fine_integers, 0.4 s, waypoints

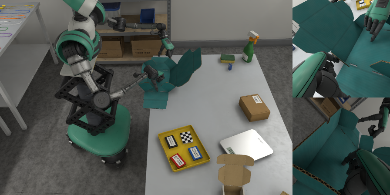R 479 -71 766, 22 -2 -98, 10 100 1, 49, tips 14 1 124, 13 87 125, 6 44 72, -10 41 65, -21 39 58. L 526 168 806, -20 -23 -95, -70 72 -2, 72, tips 15 12 123, 14 -106 123, 6 -43 75, -10 -40 66, -21 -39 59. Base. Camera 534 -1372 1917, -8 71 -70, 100 5 -6
47930,-7077,76642,1447,29178,-80,4892,1399,133,12382,1299,8679,12507,641,4371,7242,-965,4070,6468,-2091,3914,5810,52643,16845,80577,10675,-26515,1950,7215,1534,1242,12277,1443,-10599,12332,593,-4347,7457,-966,-3982,6622,-2145,-3926,5934,0,0,0

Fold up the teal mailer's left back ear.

47814,-7237,75175,1281,29355,65,4764,1528,467,12494,1574,8869,12502,643,4371,7253,-972,4078,6404,-2141,3909,5736,54772,11445,79175,10524,-28742,2431,7235,1612,1327,12260,1632,-10514,12326,591,-4348,7466,-976,-3997,6499,-2110,-3938,5907,-18,-51,-1
